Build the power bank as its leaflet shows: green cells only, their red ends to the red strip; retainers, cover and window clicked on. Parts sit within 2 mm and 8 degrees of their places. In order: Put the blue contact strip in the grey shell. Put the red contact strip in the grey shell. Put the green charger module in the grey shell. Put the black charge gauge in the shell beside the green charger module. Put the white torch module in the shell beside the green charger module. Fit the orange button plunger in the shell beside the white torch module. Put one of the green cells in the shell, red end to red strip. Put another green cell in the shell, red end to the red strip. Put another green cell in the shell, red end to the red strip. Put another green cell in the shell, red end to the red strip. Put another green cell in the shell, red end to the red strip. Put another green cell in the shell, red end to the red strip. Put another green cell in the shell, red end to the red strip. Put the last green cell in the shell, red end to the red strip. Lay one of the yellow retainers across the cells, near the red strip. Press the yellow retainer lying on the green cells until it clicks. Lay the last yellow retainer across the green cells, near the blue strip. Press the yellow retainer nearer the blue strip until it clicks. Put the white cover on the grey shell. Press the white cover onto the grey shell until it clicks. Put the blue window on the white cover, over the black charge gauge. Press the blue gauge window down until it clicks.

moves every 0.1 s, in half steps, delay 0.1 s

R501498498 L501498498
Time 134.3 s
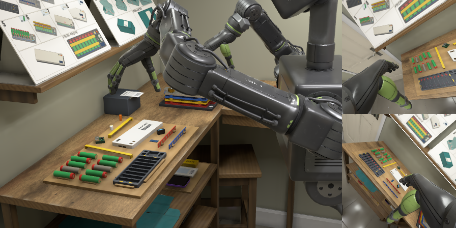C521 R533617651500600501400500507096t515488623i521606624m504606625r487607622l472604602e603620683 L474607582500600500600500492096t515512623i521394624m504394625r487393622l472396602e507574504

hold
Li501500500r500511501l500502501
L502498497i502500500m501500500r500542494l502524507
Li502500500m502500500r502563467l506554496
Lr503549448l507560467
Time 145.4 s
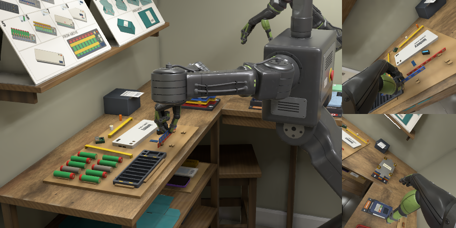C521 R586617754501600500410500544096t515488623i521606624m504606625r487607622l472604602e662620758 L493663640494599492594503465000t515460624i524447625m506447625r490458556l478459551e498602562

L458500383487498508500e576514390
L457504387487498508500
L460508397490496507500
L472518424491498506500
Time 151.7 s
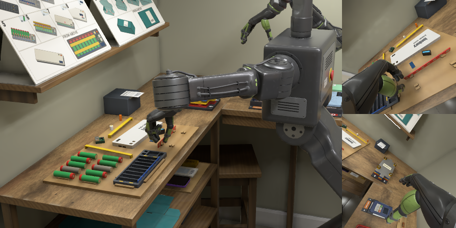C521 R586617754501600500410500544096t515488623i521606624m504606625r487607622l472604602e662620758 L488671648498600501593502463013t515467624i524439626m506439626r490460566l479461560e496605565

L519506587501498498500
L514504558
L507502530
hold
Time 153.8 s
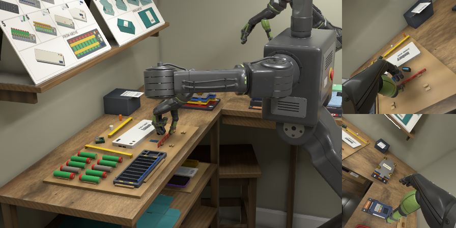C521 R586617754501600500410500544096t515488623i521606624m504606625r487607622l472604602e662620758 L493674669499600501593501463013t515467624i524439626m506439626r490460566l479461560e491607588

L501510496
Lt500495500i500506500m500506500
Lt500495500i500504500m500505500
Lt500496500i500505500m500505500
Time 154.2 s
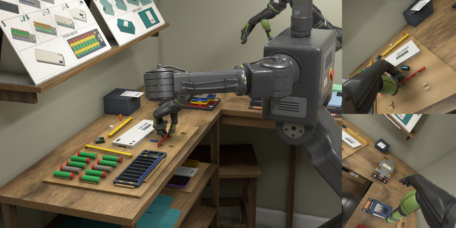C521 R586617754501600500410500544096t515488623i521606624m504606625r487607622l472604602e662620758 L493676668499600501593501463002t515462624i524445626m506445625r490460566l479461560e491608588

Lt500499499i499501499m500501499
Lt501494497i499502498m500502498r500499499l500500499
Lt501489496i499504498m500503497r500500497l501500497
Lt501489496m500505498
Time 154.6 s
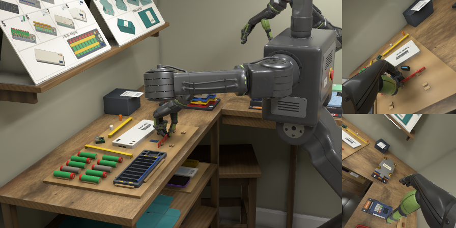C521 R586617754501600500410500544096t515488623i521606624m504606625r487607622l472604602e662620758 L493676668500600501593501463000t515461624i524447625m506447625r490460565l479461559e491608588

Lr500500497l501500497
Li498505498m499505498r500500497
Lr500500497l500500498
L500494500r500500497l500500498
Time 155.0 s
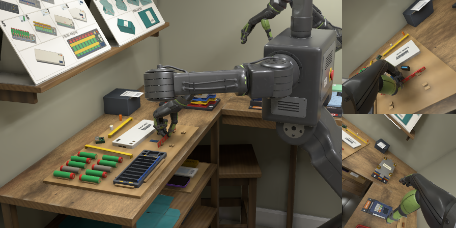C521 R586617754501600500410500544096t515488623i521606624m504606625r487607622l472604602e662620758 L493676668500600501593501463000t515460624i524447625m506447625r490460561l479461556e491608588

L500478500
L500462497r500499497l500499498
L499454494
L496456489497502500500e503468490
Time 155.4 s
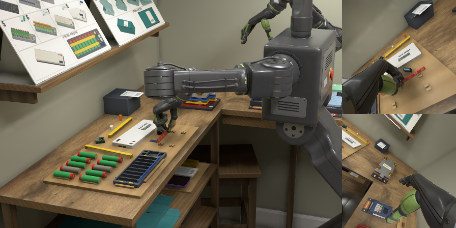C521 R586617755501600500410500544096t515488623i521606624m504606625r487607622l472604602e662620758 L493671668499600501593501464000t515460624i523447625m506447625r491460558l479460553e491606588

L485472466496502502500r499499499l500499498e506474469
L470490440493502502500e509488439
L458498413491502506500e517494415
L450500394490504507500r500498499e528496403
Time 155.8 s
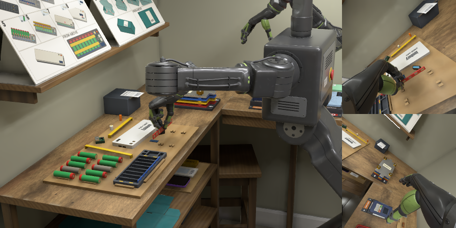C521 R586617755500600500410500544096t515488623i521606624m504606625r487607622l472604602e662619758 L488666659498600497593501462000t515460624i523447625m506447625r490459557l478459551e492602580

L448500390488504509500e535498394
L446496389488502509500e544500395
L449500389487502508500e550506400
L448500390487504508500e556512409
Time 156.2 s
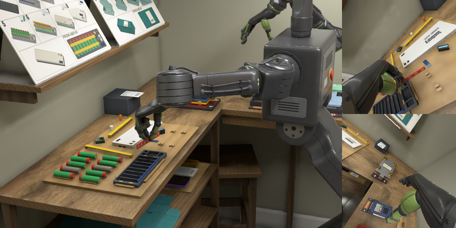C521 R586617754501600500410500544096t515488623i521606624m504606625r487607622l472604602e662620758 L476667635491599488592503460000t515460624i523447625m506447625r490457556l478459551e500601558

L447500395487504508500e558512416
L452500401490502507500e556512432
L463498427492502507500
L475500453494502505500
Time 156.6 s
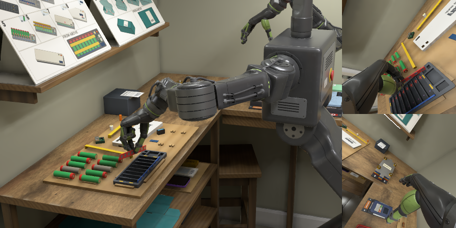C521 R586617754500600500410500544096t515488623i521606624m504606625r487607622l472604602e662620758 L466666613486597480590505458000t515460624i523447625m506447625r490457556l478459551e512604540

L488500479
L496498495
hold
hold
hold
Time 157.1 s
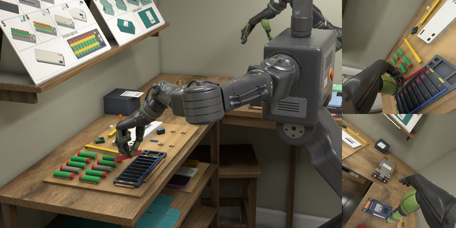C521 R586617754501600500410500544096t515488623i521606624m504606625r487607622l472604602e662620758 L463666609484596478590505457000t515460624i523447625m506447625r490457556l478459551e516605536

hold
hold
hold
L499500502
hold
L500500500
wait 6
L500504500
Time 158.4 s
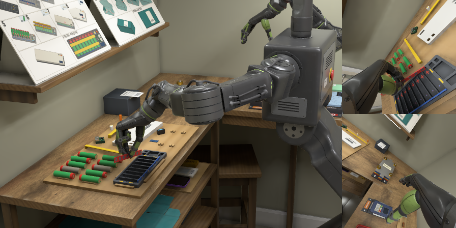C521 R586617754501600500410500544096t515488623i521606624m504606625r487607622l472604602e662620758 L463667609484596478590505457000t515460624i523447625m506447625r490457556l478459551e516605536

L500508500
L500510500499500502500
L500510500t500491497i500504499m500506497l500499500
L498506499500494503500
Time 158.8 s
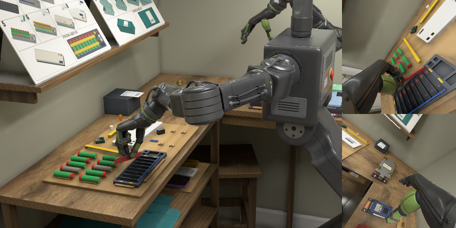C521 R586617754501600500410500544096t515488623i521606624m504606625r487607622l472604602e662620758 L463668609483596478590506457000t515460624i523447625m506447625r490457556l478459551e515605537

L494502501503486502500
L496500502503482502500
L498502499504484501500
L498508496511490496500
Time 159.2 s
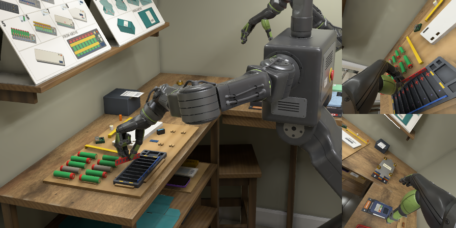C521 R586617754501600500410500544096t515488623i521606624m504606625r487607622l472604602e662620758 L463669609484596478594508466000t514460624i524447625m507447625r490457556l478458551e513605538

L498514493519496492500
L496516492523502493500
L498516493523504493500
L499512494519504492500
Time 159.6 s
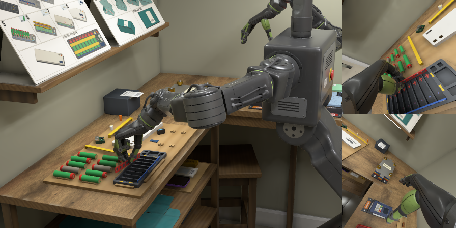C521 R586617754501600500410500544096t515488623i521606624m504606625r487607622l472604602e662620758 L462673608489599491595507469000t514461624i524448625m507447625r490457556l478458551e517607535

L500510497515506494500
L498506499511506496500
L498504499507504498500t502490497i499503499
L500500500
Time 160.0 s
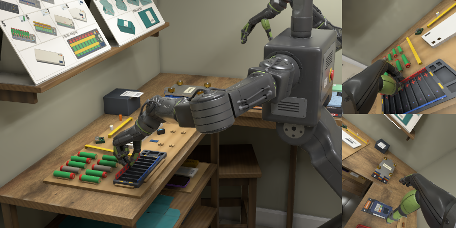C521 R586617754501600500410500544096t515488623i521606624m504606625r487607622l472604602e662620758 L462675608494600502594507466000t514461624i524447625m507447625r490457556l478458551e521608532

L501500498502502501500
L500500500
hold
hold
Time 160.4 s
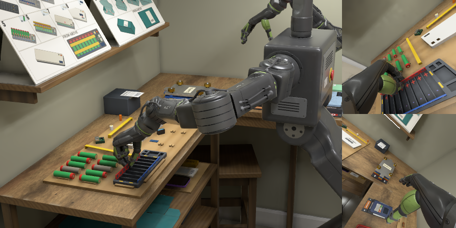C521 R586617754501600500410500544096t515488623i521606624m504606625r487607622l472604602e662620758 L462675608493600503593507465000t515460624i524447625m507447625r490457556l478458551e522608531

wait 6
Lt501495498i499502499m499503498
Lt500499500i500501500m500501500
Lt500502500i500498500m500498500
Lt500504500i500496500m500496500
Lt500506500i500493500m500493500r500501502l500501501
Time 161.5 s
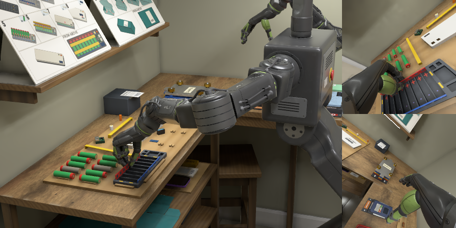C521 R586617754501600500410500544096t515488623i521606624m504606625r487607622l472604602e662620758 L462675608493600503593507465001t515462624i524445626m507445625r490457556l478458551e522608531

Lt500507500i500494500r500502504l500501503
Lt500507501m500497500r500503505l500501504
Lt500506501i500499500r500501506l501502506
L500496500t501505501
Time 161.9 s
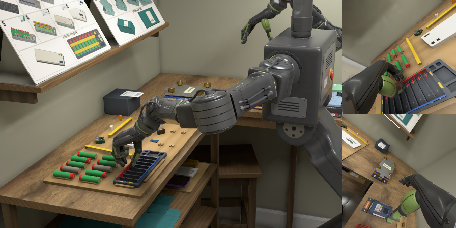C521 R586617754501600500410500544096t515488623i521606624m504606625r487607622l472604602e662620758 L462675608493600503593507465013t515467624i524439625m507439625r490460561l478459554e522608531

L500486500t501505501r500500504l500500502
L500478500t500502500l500500502
L500474500t500497500
L500480500t500496500r500500501
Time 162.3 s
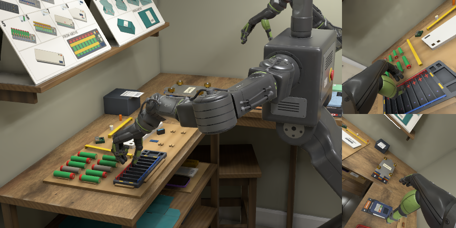C521 R586617754501600500410500544096t515488623i521606624m504606625r487607622l472604602e662620758 L463672608493600503593507465017t515471625i524439626m507439625r490460565l478460559e522608531

L500490500
hold
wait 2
Lt499503501i500495502m499502498
Lt499516502i498480503m499512487
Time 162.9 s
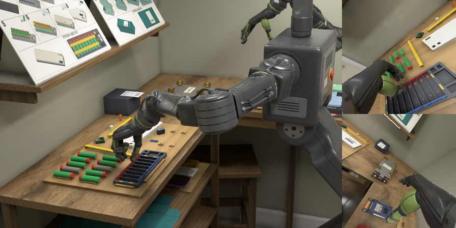C521 R586617754501600500410500544096t515488623i521606624m504606625r487607622l472604602e662620758 L463670608493600503593507465013t516468625i524439626m507439625r490460566l478461559e523608530

Lt499531501i496467501m499518469
Lt500537498i493465497m500512461
Lt501528496i494476495m501503467
Li496489497m501499482
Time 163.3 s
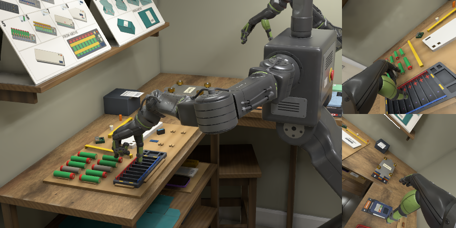C521 R586617754501600500410500544096t515488623i521606624m504606625r487607622l472604602e662620758 L463670608493600503593507465051t515497626i520405627m505457593r490460566l478461559e523608530

Li498496498
hold
hold
L490498517500508497500t500492502i500507502
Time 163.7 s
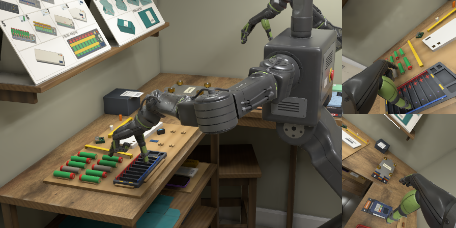C521 R586617754501600500410500544096t515488623i521606624m504606625r487607622l472604602e662620758 L463670608493600503593507465071t515512623i516395624m506456575r490460566l478461559e523608530

L478498539500520497500t500483502i500519502
L461500571498534499500e445482549
L448500596497548498500t500489500i500511500e425472576
L438498611497556498500t499491500i499511500
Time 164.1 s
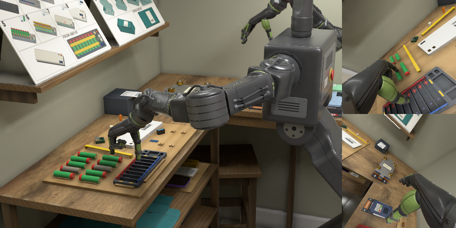C521 R586617754500600500410500544096t515488623i521606624m504606625r487607622l472604602e662620758 L458670616495600503587506452048t516497625i515412626m506456575r490460566l478461559e516606536

L436500615498556496500t499490500i499511500
L436500615498556499500t500490500i500506500
L437498613498558499500t500492500i500505500
L444504603498554499500t501500499i501506499m500500499
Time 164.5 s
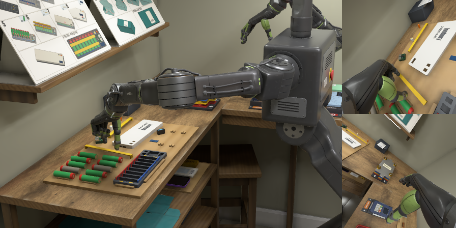C521 R586617754501600500410500544096t515488623i521606624m504606625r487607622l472604602e662620758 L445670641499600502560502420031t515486625i515423626m506456575r490460566l478461559e499602558

L452510594500548500500t500498500i500502500
L459512577499538502500t500498499i500503499
L469508557499528502500t500492499i500507499m500500498r500500498l501500499
L481504531500518503500t500498500i500499500m500500501r499500500l501500500
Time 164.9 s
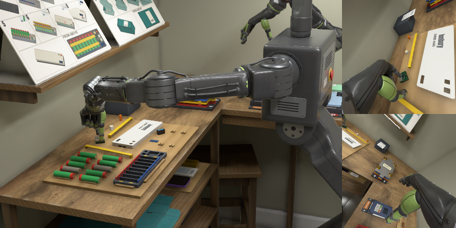C521 R585617754501600500410500544096t515488623i521606624m504606625r487607622l472604602e662620758 L434672661500600500529500404025t515482624i515427625m506456574r490460566l478461559e491611585

L493500510502508501500m500500501r500500501
Lr500500501
Lt500501500
hold
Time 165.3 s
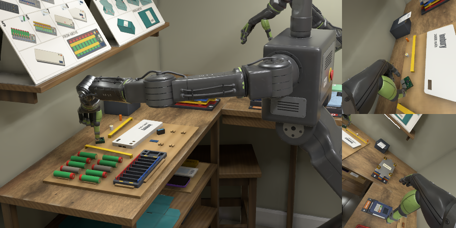C521 R586617754501600500410500544096t515488623i521606624m504606625r487607622l472604602e662620758 L432673666500600500521500402023t515480624i515426625m506457574r490460566l479461559e491614594

hold
hold
L501498496
hold
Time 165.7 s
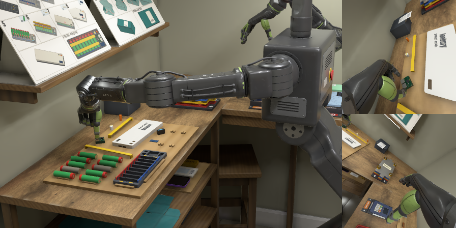C521 R585617755501600500410500544096t515488623i521606624m504606625r487607622l472604602e662620758 L432673666500600500521500402024t515480624i515426625m506457574r490460566l479461559e491614594

hold
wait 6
L501504498
L502512497
L502516497
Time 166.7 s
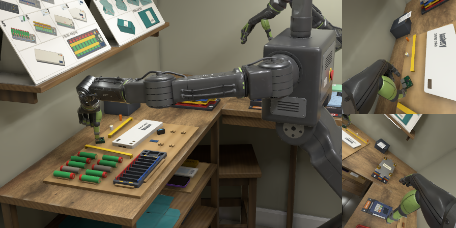C521 R586617754501600500410500544096t515488623i521606624m504606625r487607622l472604602e662620758 L432673666500600500521500402024t515480624i515426625m506457574r490460566l479461559e491614593

L502514497t500495500i500504500
L502508497
Lt500495500i500504500
L501498498t500496500i500504500
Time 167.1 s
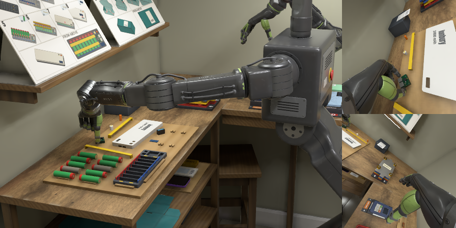C521 R585617755501600500410500544096t515488623i521606624m504606625r487607622l472604602e662620758 L432676665500600500521500402019t515477624i515429625m506457574r490460566l479461559e491616593

Lt500496500i500504500
Lt500499500i500501500
Lt501494499i501506499m500500499r500500499l500500499
Lt501493498m500500497r500500497l500500498
L502496497500502500500t500492498i500508498l500500497
L509484492500512500500m500500497r500500497
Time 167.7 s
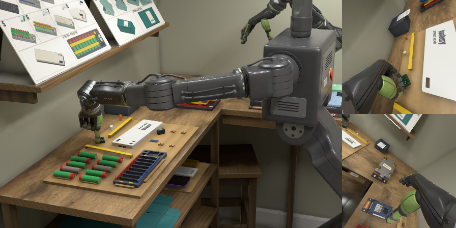C521 R585617755501600500410500544096t515488623i521606624m504606625r487607622l472604602e662620758 L432676665500600500521500402015t515474624i516432625m506457573r490460565l479461558e491616593

L521470486500526500500m500500497r500500497l500499498
L539470472500548497500t501493499i501506499r500499498e497488490
L557478461498570496500t501492499i501507499m500500498r500499498l500500499e499492494
L568488454496582495500t501491498i501508498m500500498r500499498l500500498e500500500
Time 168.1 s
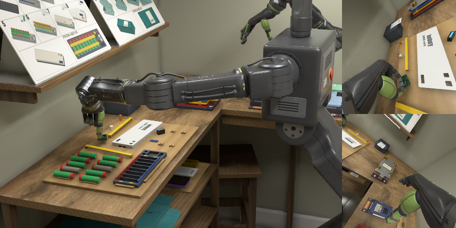C521 R585617755501600500410500544096t515488623i521606624m504606625r487607622l472604602e662620758 L437672663500600500501500400014t515473624i515433625m506456569r490460561l478460555e491614591

L572494452494588495500t501490498i501511498m500500497r500499498e500500507
L573500450494592495500t501488497i502512497r500499498l501499498e500500510
L573498453494592495500e502496507
L576498452494592498500t501486496i502513496m500499498r500499498l500499498e501496496
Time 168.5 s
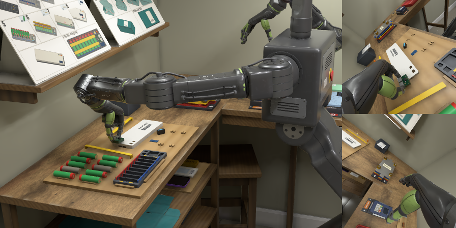C521 R585617754501600500410501544096t515488623i521606624m504606625r487607622l472604602e662620758 L451671653501600495442497419013t515472624i515433625m506456566r490458559l478459553e491614591

L577498451493592500500e500490487
L577500448492592501500e499490482
L576498450492590501500e501488476
L572498452494586501500t501487497i502513497m500500499r499499499e501488476
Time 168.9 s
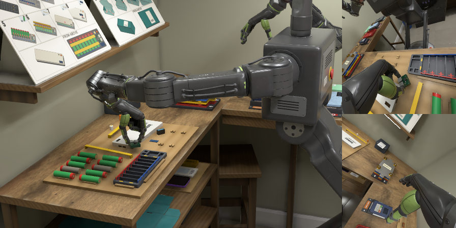C521 R585617754501600500410500544096t515488623i521606624m504606625r487607622l472604602e663619757 L467671643495599491404493474013t515472624i515433625m506455564r490457557l478458551e491612588

L567500455494580501500
L550498467496560502500
L533500477497536500500
L514498488500518500500
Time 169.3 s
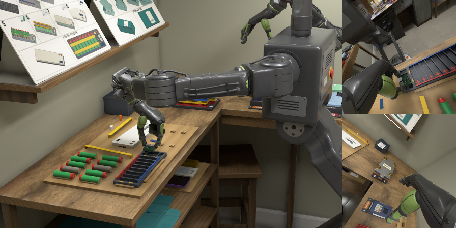C521 R586617754501600500410500544096t515488623i521606624m504606625r487607622l472604602e663619757 L480671634488599492405491530013t515472624i516433625m506455563r490457556l478458551e492610582

L504500495500506500500
hold
hold
hold
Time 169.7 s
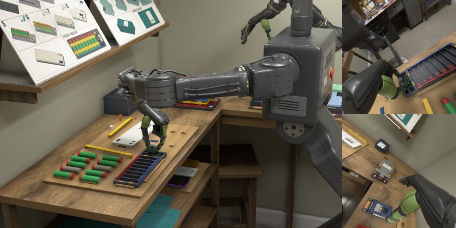C521 R586617754501600500410500544096t515488623i521606624m504606625r487607622l472604602e663619757 L482671633487599492408491537013t515472624i516433625m507455563r489457556l478458551e492610581

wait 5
L500502497499498502500
L500506497499498504500
L500510497499498504500
L501508498500498503500
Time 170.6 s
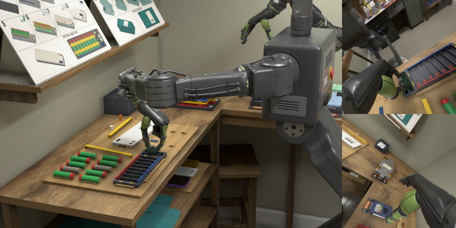C521 R586617754501600500410500544096t515488623i521606624m504606625r487607622l472604602e663619757 L482672633486599492407490536013t515472624i516433625m507455563r489457556l478458551e492610582

L504504501500498503500
L507500500
L504500498502500497500
L500500497503500492500
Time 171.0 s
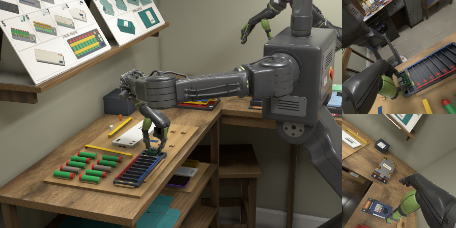C521 R586617754501600500410500544096t515488623i521606624m504606625r487607622l472604602e663619757 L482673633484598491407488535013t515472624i516433625m507455563r489457556l478458551e492611581

L497502498504500491500
L497502498504500491500
L498502496504500491500
L498500496504500491500
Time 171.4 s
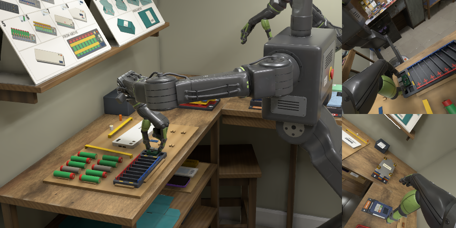C521 R586617754501600500410500544096t515488623i521606624m504606625r487607622l472604602e663619757 L482674633490599494407493535013t515472624i516433625m507455563r489457556l478458551e492612581

L497500498504500491500
L497500498503500492500
L498502499502500494500
L500502497
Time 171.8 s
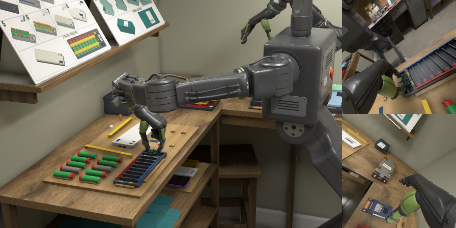C521 R586617754501600500410500544096t515488623i521606624m504606625r487607622l472604602e663619757 L482674633497600497406498535013t515472624i516433625m507455563r489457556l478458551e492613581

hold
hold
hold
Lt501493499i500507499
Lt501500500i500501500
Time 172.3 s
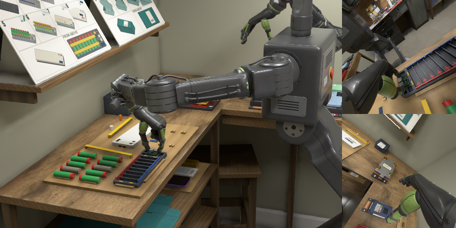C521 R586617754501600500410500544096t515488623i521606624m504606625r487607622l472604602e663619757 L482675633498600497406499535013t515472624i516433625m507455563r489457556l478458551e492614581

Lt500502500i500498500
Lt500504500i501496500
Lt500506500i501495500m500501503r500501502l500501501
Li500497500m500500506r501503504l500502504
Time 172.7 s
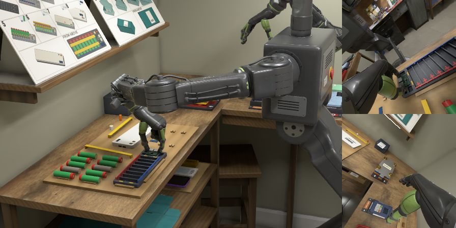C521 R586617754501600500410500544096t515488623i521606624m504606625r487607622l472604602e663619757 L482674633498600497406499535017t515475625i515430626m507455563r489457556l478458551e492614581

Lt500502500m500501507r500501503l500501503
Lm500500506r500503504l501501506
L500494503500498500500m500500505r500502504
L502486511500494500500
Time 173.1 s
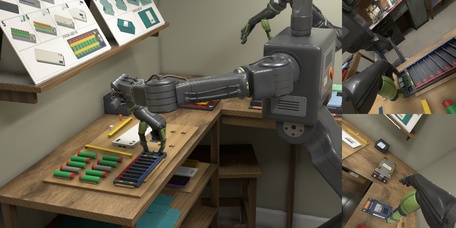C521 R586617754501600500410500544096t515488623i521606624m504606625r487607622l472604602e663619757 L482674633498600497406499535022t515479625i516427626m507457571r490459561l478460556e492614581

L505482536500480500500r500500502e496490522
L510490570502460501500l500500501e494494538
L513496602503442500500r500499502
L515498619503432500500
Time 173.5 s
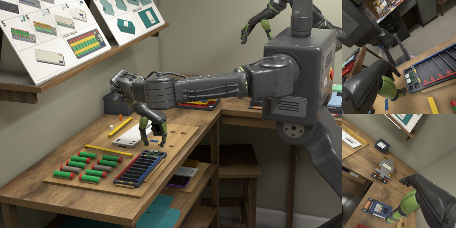C521 R586617754501600500410500544096t515488623i521606624m504606625r487607622l472604602e662620758 L483672641498600497402499520022t515479625i516427626m507456574r490461564l478461559e491612586

L517498626504428501500
L517498626504428501500e502506544
L513500605504440501500m500500501e502500537
L509498574504458501500
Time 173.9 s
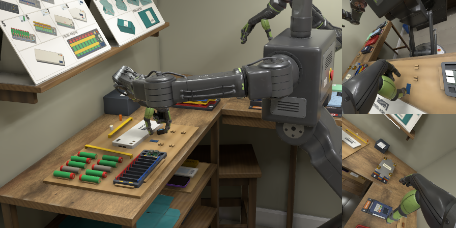C521 R586617755501600500410500544096t515488623i521606624m504606625r487607622l472604602e662620758 L486672668500600498405499469022t515479625i516427626m507456574r490460566l478461560e491615597

L507498540503474502500
L504498515
hold
hold
